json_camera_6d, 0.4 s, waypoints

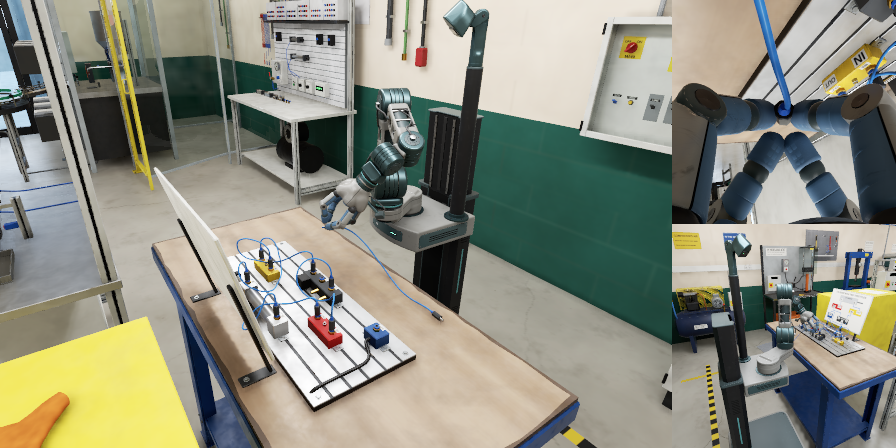R -22 -7 1292, -62 65 43, -76 -39 -52, 14, tips 0 -20 155, 19 0 155, 0 12 152, -12 0 152. Base. Camera 706, -1 -90 -43
{"arm": {"position": [-0.022, -0.007, 1.292], "rotation": [0.172, 0.648, -0.742, -0.762, -0.390, -0.517], "gripper": 0.014, "thumb": [0.000, -0.020, 0.155], "index": [0.019, 0.000, 0.155], "middle": [0.000, 0.012, 0.152], "ring": [-0.012, 0.000, 0.152]}, "base": [0.000, 0.000, 0.000]}

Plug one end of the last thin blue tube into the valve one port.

{"arm": {"position": [-0.037, 0.038, 1.206], "rotation": [0.611, 0.616, -0.498, -0.447, -0.251, -0.859], "gripper": 0.000, "thumb": [0.000, -0.014, 0.153], "index": [0.010, 0.000, 0.151], "middle": [0.000, 0.011, 0.151], "ring": [-0.011, 0.000, 0.151]}, "base": [0.000, 0.000, 0.000]}
